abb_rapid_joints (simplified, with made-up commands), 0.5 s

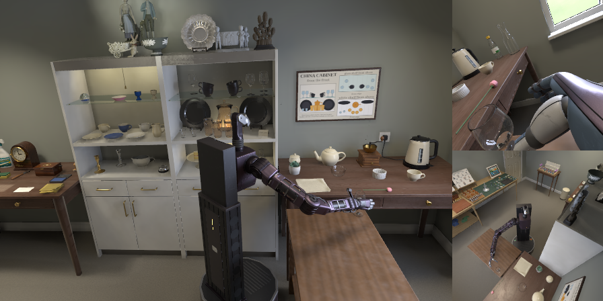R joints 22 59 -26 64 112 -9 25, 590 -476 825, 74 54 -40, 59 -81 0, 81, tips 13 -11 103, 17 90 104, 3 91 105, -11 91 102, -23 88 85. Torso joints 592. Base. Camera -1007 -1290 1790, 56 75 -35, 78 -62 -6
MoveAbsJ [21.7,59.4,-25.5,64.0,112.3,-9.4,25.2], v10, fine, tool0;
g_MoveTo 80.6;
Set_thumb [13.1,-11.4,103.0];
Set_index [17.5,89.9,103.7];
Set_middle [3.5,90.6,104.7];
Set_ring [-10.6,90.5,102.2];
Set_little [-23.5,88.4,85.4];
Set_torso [592.1];
Set_base [0.0,0.0,0.0];

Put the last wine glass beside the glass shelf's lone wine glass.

MoveAbsJ [23.4,47.7,-14.0,56.6,113.9,-14.4,11.1], v100, fine, tool0;
Set_thumb [12.7,-10.9,103.5];
Set_ring [-10.6,89.9,102.3];
Set_little [-24.0,88.5,85.3];
Set_base [0.1,-0.1,0.0];
